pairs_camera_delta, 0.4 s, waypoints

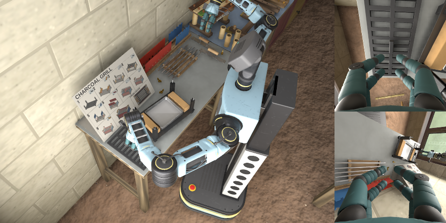R 204 -447 1590, -34 88 32, -28 23 -93, 14, tips 19 -14 131, 19 15 131, -19 15 131, -19 -15 130. L -149 153 1432, -2 55 84, 59 -67 45, 24, tips 19 20 131, 19 -20 131, -19 -20 131, -19 20 131. Base. Camera 2157, 3 -56 -83

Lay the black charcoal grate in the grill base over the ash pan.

R: position x=+1 y=+0 z=-1 rotation rx=-0.1 ry=-0.1 rz=+0.0 grip=+1 thumb thumb_x=+0 thumb_y=+0 thumb_z=+0 index index_x=+0 index_y=+1 index_z=+0 middle middle_x=+0 middle_y=+1 middle_z=-1 ring ring_x=+0 ring_y=+0 ring_z=+0 | L: position x=-6 y=+26 z=+50 rotation rx=-0.7 ry=+0.3 rz=+1.2 grip=+1 thumb thumb_x=+0 thumb_y=+0 thumb_z=+0 index index_x=+0 index_y=+0 index_z=+0 middle middle_x=+0 middle_y=+0 middle_z=+0 ring ring_x=+0 ring_y=+0 ring_z=+0 | base forward=+0 left=+0 turn_left=+0.0
